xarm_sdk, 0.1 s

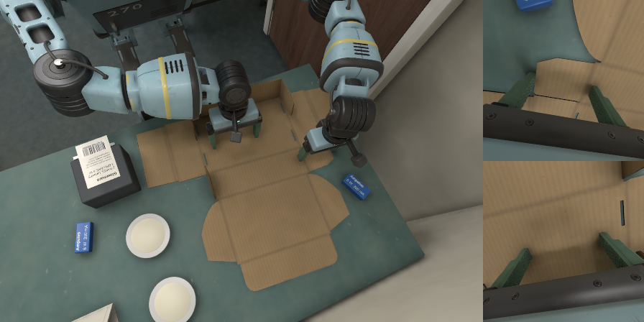R 537 90 16, 18 -2 -98, -11 -99 0, 109. L 661 280 15, 0 -5 -100, -11 -99 5, 86. Base. Camera 820 -54 738, -28 18 -94, 41 91 5
right.set_servo_cartesian([537.2, 90.5, 16.1, -180.0, -10.2, -6.4])
right.set_gripper_position(842)
left.set_servo_cartesian([660.7, 280.0, 14.9, 176.9, -0.2, -6.3])
left.set_gripper_position(667)
base.move(0.0, 0.0, 0.0)

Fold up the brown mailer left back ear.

right.set_servo_cartesian([536.8, 91.4, -1.8, -179.5, -9.7, -6.6])
left.set_servo_cartesian([660.7, 270.4, 12.9, 175.3, 0.1, -6.4])
left.set_gripper_position(650)
